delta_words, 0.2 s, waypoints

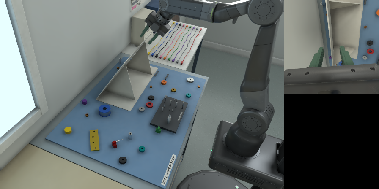R 59 538 1064, -47 86 19, 80 50 -32, 40. Base. Camera 1688, 4 64 77, 100 -7 0

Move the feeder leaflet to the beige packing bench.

R left 5 down 9 away 2 B500500500
